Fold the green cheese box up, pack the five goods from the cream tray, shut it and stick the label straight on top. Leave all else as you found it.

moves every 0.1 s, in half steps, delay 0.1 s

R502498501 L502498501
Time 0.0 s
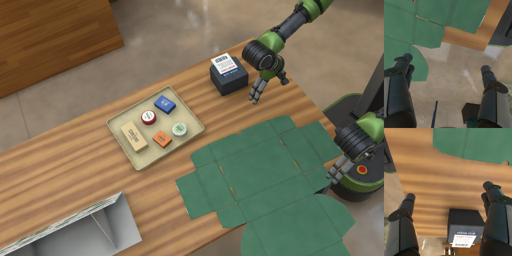C558 R545761455500600500418500443126t500425646i512574647m488574647e595673493 L598761375500600500582500557126t500575645i512426647m488426647e652671406

L502498501
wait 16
Rt500501500i500499500m500499500 L502498501t500499500i500501500m500501500
R504502491492494503500t500509500i500491500m500491500 L495498496504506506500t500491500i500509500m500509500
R507504479482484505500t500512500i500488500m500488500 L488500488507514514500t500488500i500512500m500512500
R514508458466470507500t500511499i500489499m500489499 L477500477512528527500t500489500i500511500m500511500
R521506442454458510500t500510499i500490499m500490499 L470498469518542538500t500489500i500511500m500511500
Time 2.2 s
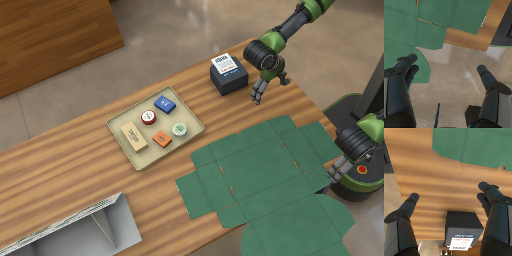C558 R545762453499600494421496439111t500435646i512563647m488563647e596674494 L597762374496600503585502553112t500565646i512436647m488436647e652671405

R532496431444446513500t500511500i500489500m500489500 L466490463521552546500t500489500i500511500m500511500
R542482429442440514500t500512500i500488500m500488500 L467482461520560550500t500489500i500511500m500511500
R549464432443434515500t500512500i500488499m500488499 L471468466517564551500t500489500i500511500m500511500
R557448435445430515500t500512495i500488494m500488494 L476458470513566551500t500489496i500511495m500511495
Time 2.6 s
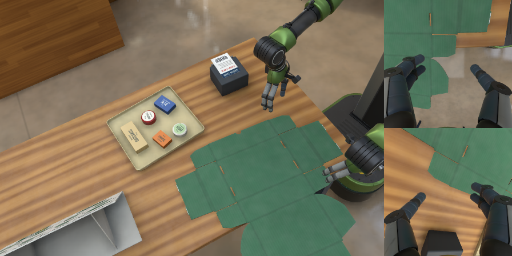C558 R550761441499593464443470423084t500449645i512550647m488550647e604679499 L590760368474595519594520528085t500552646i512449647m488449647e653670401

R562434438448426514500t500512489i500487488m500487488 L482448472509568550500t500489492i500511491m500511491
R567426437452424516500t500513485i500487486m500487486 L484444476505568548500t500487485i500513485m500513485
R568424438456424516500t500506496i500499500m500499500 L486440477500570546500t500491491i500506494m500506494
R569424436457424518500t500507498i500496499m500496499 L486440477496572544500t500495499i500503500m500503500
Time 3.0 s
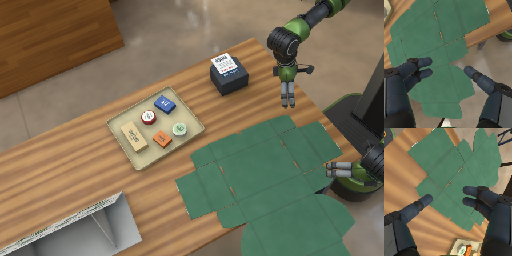C558 R561750429512580441481444420050t500465633i512532634m488532634e614683505 L586752364459583537588546494053t500536635i512466635m488466635e656670398

R567426437459424519500t500502498i500499498m500499498 L484440478492574542500t500499496i500502496m500502496
R563428440463428519500t500505496i500495496m500495496 L482440477489574539500t500497498i500502498m500502498
R551440453469442517500t500510495i500493497m500493497 L484442478487572536500t500491496i500506498m500506498
R539454465477456512500t500499498i500500497m500500497 L485444480485568530500t500499498i500501498m500501498
